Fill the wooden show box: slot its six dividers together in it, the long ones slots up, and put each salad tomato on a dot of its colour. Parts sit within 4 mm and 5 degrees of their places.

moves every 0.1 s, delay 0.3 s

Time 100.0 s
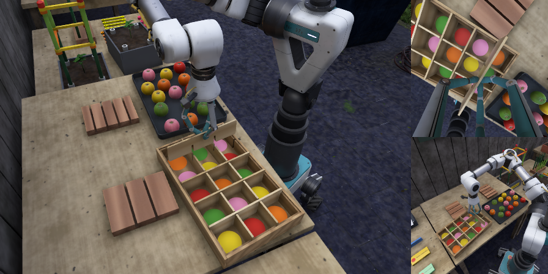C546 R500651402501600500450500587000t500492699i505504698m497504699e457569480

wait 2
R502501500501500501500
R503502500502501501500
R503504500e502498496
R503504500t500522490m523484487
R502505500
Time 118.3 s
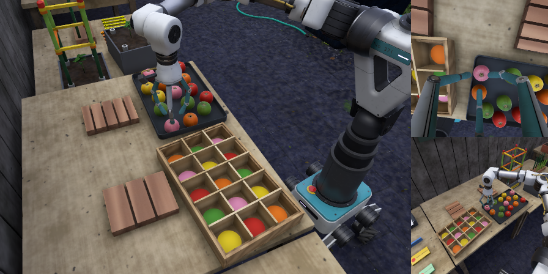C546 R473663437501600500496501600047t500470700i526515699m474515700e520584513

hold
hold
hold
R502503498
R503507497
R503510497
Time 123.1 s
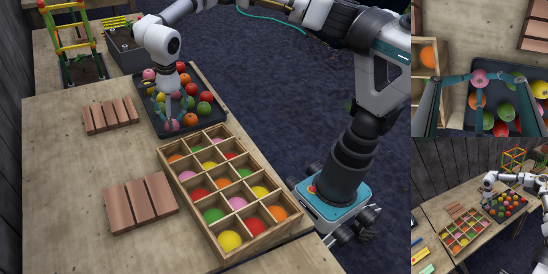C546 R473670437500600500496500600033t500477698i520511698m480511698e519586513

Rt500505499i495497499m506496499
R501500500t500504499i496498499m504497499
R501502499t500501500i499499500m501499500
R501505499t500499500i501501500m499501500
R501505500t500498500i502501500m498502500
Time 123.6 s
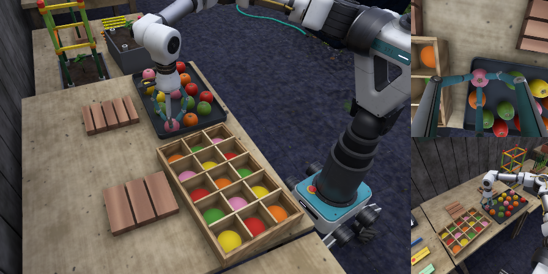C546 R473669437500600500496500600031t500478698i520511698m482510698e519586513

R501503500t500497500i502501500m498502500
R501497500500501500500t500497500i502501500m498502500
R501490500500504500500t500494500i504503500m495503500
R502488500500509500500t500494501i505504501m494504501
R502489500500515500500
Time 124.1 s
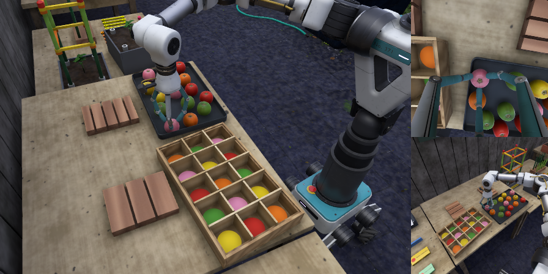C546 R473670437500600500496500600038t500474698i523512698m478512698e519586512

R502493500500520500500e501496500
R501496499500522500500
R501497499500524501500
R501497499500524501500
R501497500500522501500
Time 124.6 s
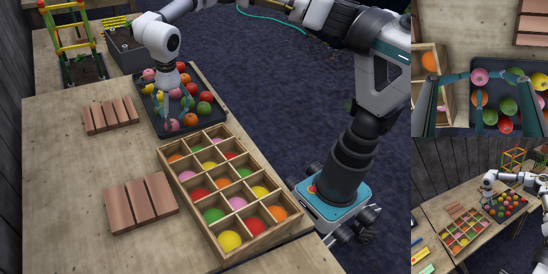C546 R473667437500600500513500599051t500468699i528516699m472516699e520585513

R502497500500520500500
R502497500500516500500
R502498500500512500500
R501498500500508500500
hold
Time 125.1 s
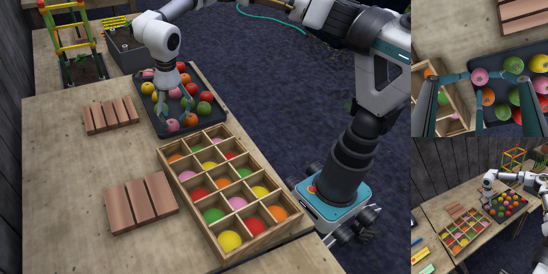C546 R473667437500600500542500591051t500468699i528516699m472516699e520584513

hold
hold
hold
R502504500
R502510500
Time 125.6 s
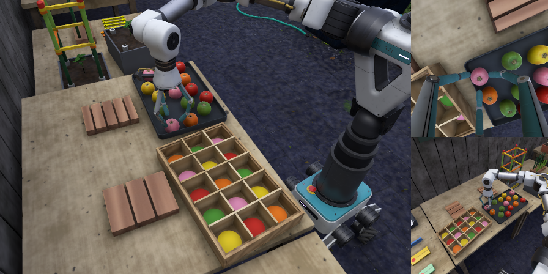C546 R473667437500600500550500587051t500468699i528516699m472516699e520584513

R502513501
R501513501
hold
hold
R501500499
Rt500502500i498499500m502499500
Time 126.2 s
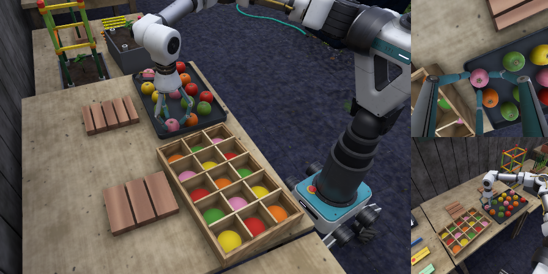C546 R473671437500600500550500587051t500468699i528516699m472516699e519586513

Rt500504500i496498500m503498500
Rt500504500i496498500m503498500
Rt500504500i496498500m503498500
Rt500499500i496497500m503498500
Rt500501500i499499500m501500500
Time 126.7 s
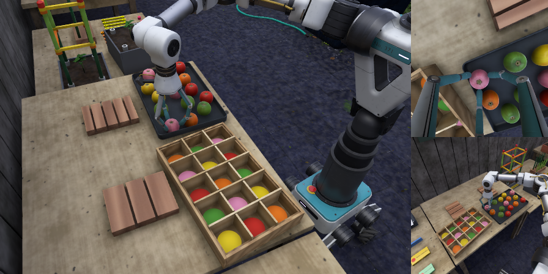C546 R473671437500600500550500587045t500471699i525515699m475514699e519586513

Rt500506498i494496498m506497498
Rt500511498i488493497m512494497
Ri488493496m512493497
Rt500508498
hold
hold
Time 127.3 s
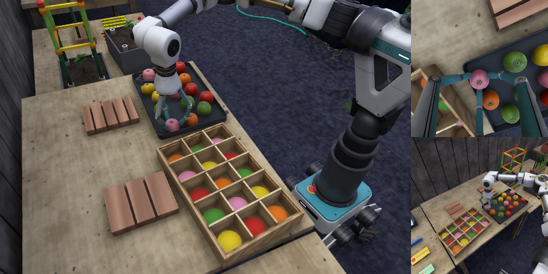C546 R473671437500600500550500587041t500473699i523514699m476514699e519586513

R502496500i489494497m511494497
R502493500
hold
hold
hold
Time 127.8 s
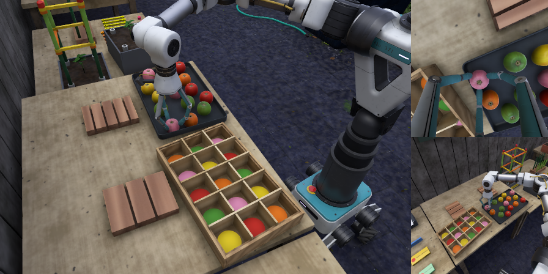C546 R473671437500600500550500587040t500474699i522513699m476514699e519586513

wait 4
R501497499
hold
hold
R502498500
hold
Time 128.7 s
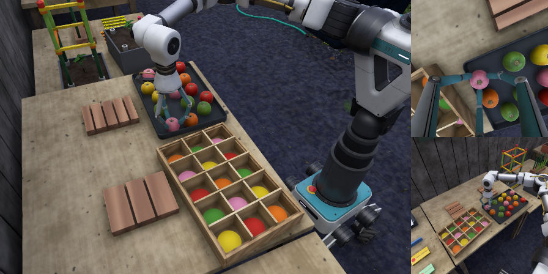C546 R473670437500600500550500587040t500474699i522513699m476514699e519586513

Ri489495497m511493497
hold
R501493500
R501484500
R505472498500499500500e502489500
R512460495500497500500
R524457489500495500500
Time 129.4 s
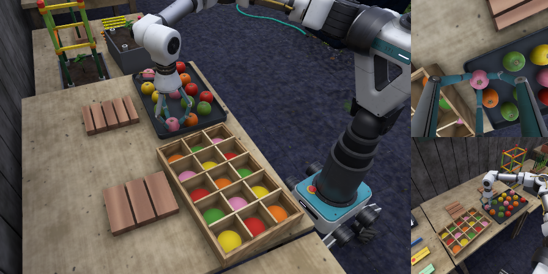C546 R473669437500600500550500587040t500474699i522513699m476513699e520585513

R539461483500492500500
R553472477500491500500
R562483472500490500500
R567492470500490500500
R568500470500490500500
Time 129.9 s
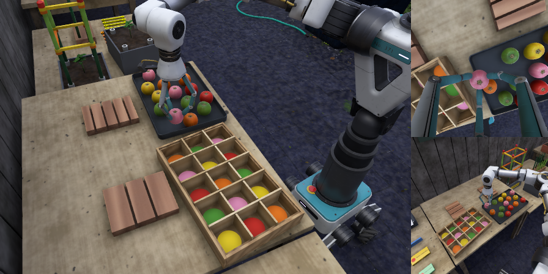C546 R480656434500600500545500589040t500474699i522513699m476513699e521579513

R562507473500490500500
R552516478500491499500e496499488
R537525484500493499500e496503489
R522533491500495499500e496508493
R511533496e496513497
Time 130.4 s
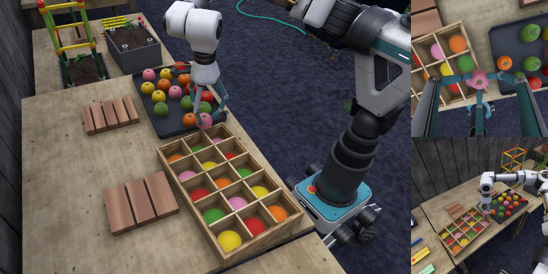C546 R505654422499600500532500595040t500474699i522513699m476513699e520577509

R504527499e497512499
R502518500i489496497m512494497e498510501
R501509500e499506501
R501505500e500503503
hold
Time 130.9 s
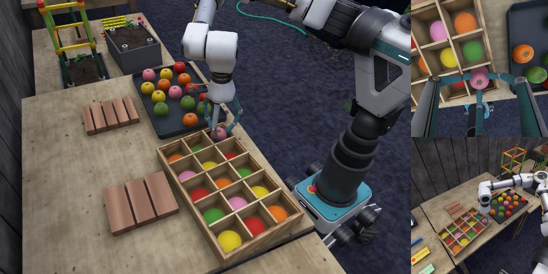C546 R512666419500600500527500596040t500474699i522514699m476513699e519580507

R501500500t500503500i494497499m506497499
Rt500499500i500499500m501500500
R502497500i501501500m499501500
R502491500t500499500i502501500m498501500
R502489500t500498500i502502500
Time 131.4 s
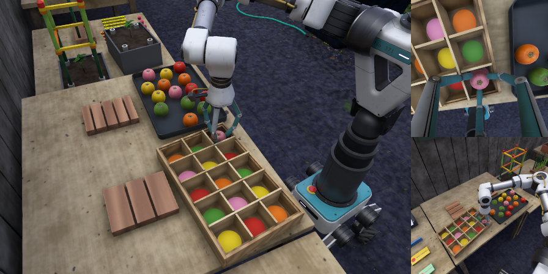C546 R512668419500600500527500596041t500473699i522514699m476514699e518580507

R501490499i503502500
Rt500498500i503501500m499501500
Rt500498501
hold
R502498500m499500501
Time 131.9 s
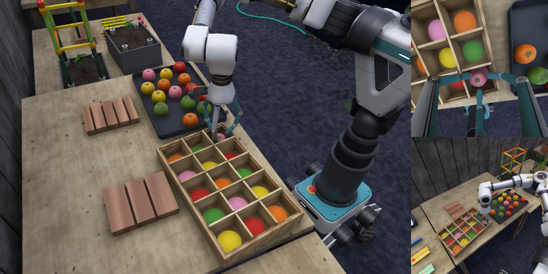C546 R512666419500600500527500596046t500471699i525516699m474515699e519580507

hold
R503499500500501502500t500505500i497498501m504498501
R504499499500502504500m505497500
R505500498501504506500t500505500i496497501m505497500
R506500497501505507500t500505500i495497500m505497500
R506501496502505508500t500503500i496497499m504498499
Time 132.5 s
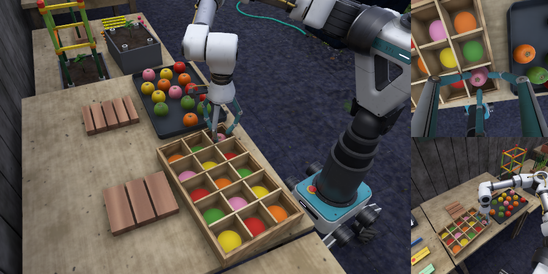C546 R512666419499600500527500596042t500473700i524515700m477514700e519579507

R506501496502505508500t500507498i491494497m510495497
R506501496502505508500t500501500i499499500m501500500
R506501497502506508500m497501501
R506501498501505506500
R505503499501503504500t500499500
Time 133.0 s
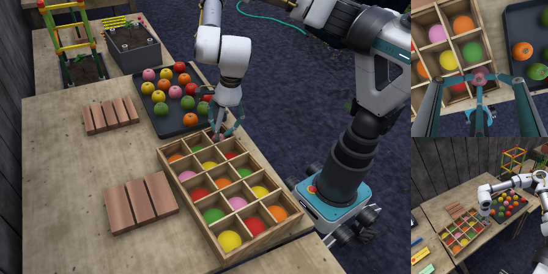C546 R513666418489599503534501594023t500481699i516509698m486509698e518577503

R502503500
R500502502
R499501504
R498500505
R498499505
